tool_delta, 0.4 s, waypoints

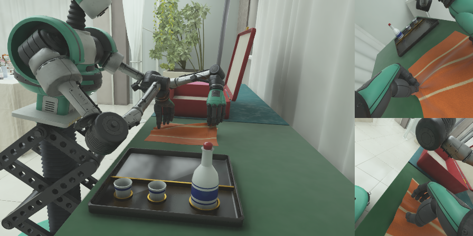R -62 323 1038, 0 100 1, 14 -1 99, 43, tips 15 18 124, 21 76 125, 4 76 125, -13 76 122, -28 78 109. L 150 297 999, 1 100 0, 14 0 99, 0, tips 14 -41 125, 22 -51 126, 4 -50 126, -12 -47 122, -27 -49 110. Base. Camera 351, 1 27 96, 100 -4 0

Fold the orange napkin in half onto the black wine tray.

R500500516500500500501t500500500i500501500m500500500r500500500l500500500 Lt503476491i498513494m501508496r500500500l500500500 B500500500
